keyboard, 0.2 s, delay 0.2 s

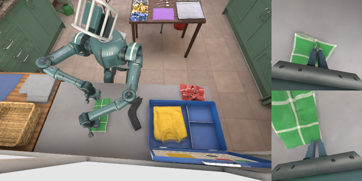R -372 925 408, 0 100 -1, -100 0 -4, 11. L -344 923 182, -1 100 -1, -100 -1 -5, 9. Base. Camera 1725, -4 89 46, 100 5 0

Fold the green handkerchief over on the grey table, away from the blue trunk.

R> a3 z6 L> a4 f1 z17
